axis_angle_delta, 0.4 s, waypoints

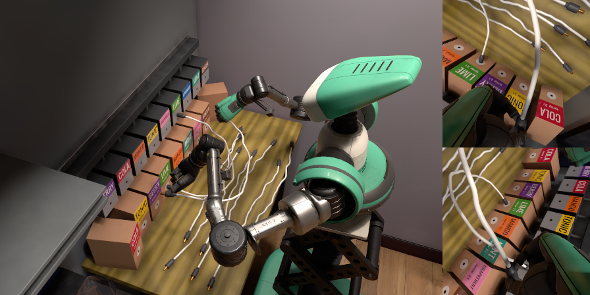R 490 -166 301, 60 -49 -64, 38 87 -31, 5, tips 16 33 124, 17 59 125, 7 46 61, -10 43 55, -22 43 50. L 509 246 274, 52 76 -39, -20 55 81, 4, tips 15 -34 124, 17 -61 126, 7 -45 62, -10 -44 55, -22 -42 50. Base. Camera 45 981 1264, 27 -68 -68, -93 -36 0

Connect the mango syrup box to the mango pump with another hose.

right position: 0.5 8.1 -5.0; rotation: -0.38 0.11 0.92 13.2; gripper: 0.0; thumb: 0.3 2.4 -1.0; index: 0.4 -2.4 -1.1; middle: 0.0 0.0 0.1; ring: 0.0 0.0 0.1; little: 0.1 -0.1 0.1
left position: 1.3 -1.3 2.9; rotation: 0.42 0.13 -0.90 15.7; gripper: 0.0; thumb: 0.1 -1.8 -0.6; index: 0.3 2.2 -0.8; middle: 0.0 0.0 0.1; ring: 0.0 0.0 0.1; little: 0.0 0.0 0.1
base: 0.0 0.0 0.0
